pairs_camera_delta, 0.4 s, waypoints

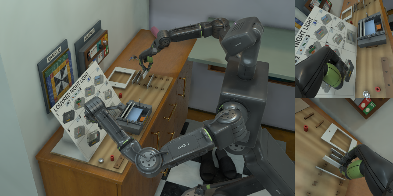R -3 -160 1998, 7 81 58, -94 -14 32, 0, tips 15 40 123, 23 53 126, 6 54 125, -10 41 57, -22 41 51. L -202 125 1545, -1 79 61, 18 60 -78, 0, tips 21 -44 80, 18 -46 124, 6 -44 74, -10 -40 66, -23 -39 60. Base. Camera 1181, 2 -80 -61

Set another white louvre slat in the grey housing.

R: position x=-13 y=+36 z=-80 rotation rx=+4.0 ry=-5.8 rz=+7.9 grip=+1 thumb thumb_x=+2 thumb_y=+19 thumb_z=-8 index index_x=-2 index_y=-11 index_z=-4 middle middle_x=+0 middle_y=-9 middle_z=-5 ring ring_x=-1 ring_y=+2 ring_z=-1 little little_x=+0 little_y=+1 little_z=+0 | L: position x=+0 y=+0 z=+0 rotation rx=+0.1 ry=+0.0 rz=+0.0 thumb thumb_x=+1 thumb_y=-1 thumb_z=+0 index index_x=+0 index_y=-2 index_z=+0 middle middle_x=+0 middle_y=+1 middle_z=+0 ring ring_x=+0 ring_y=+0 ring_z=+0 little little_x=+0 little_y=+0 little_z=+0 | base forward=+0 left=+0 turn_left=+0.0
